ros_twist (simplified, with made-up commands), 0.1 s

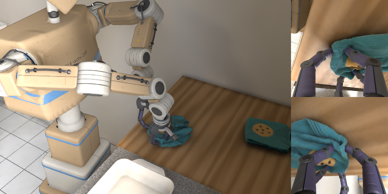R 450 -29 920, -7 28 -96, -59 -78 -18, 19, tips 0 -18 146, 0 17 147. L 390 38 921, 21 -5 -98, 90 40 17, 23, tips 0 20 146, 0 -20 146. Base. Camera 700 -821 1720, -30 76 -58, 93 37 0

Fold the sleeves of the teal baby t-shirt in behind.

right_twist: {linear: {x: 0.008, y: 0.006, z: -0.005}, angular: {x: 0.00, y: 0.00, z: 0.00}}
right_gripper: {position: 0.009}
right_thumb: {thumb_x: 0.000, thumb_y: 0.018, thumb_z: 0.001}
right_index: {index_x: 0.000, index_y: -0.013, index_z: 0.001}
left_twist: {linear: {x: 0.007, y: 0.004, z: 0.002}, angular: {x: 0.00, y: 0.00, z: 0.00}}
left_gripper: {position: 0.016}
left_thumb: {thumb_x: 0.000, thumb_y: -0.010, thumb_z: 0.000}
left_index: {index_x: 0.000, index_y: 0.011, index_z: 0.000}
cmd_vel: {linear: {x: 0.000, y: 0.000}, angular: {z: 0.00}}
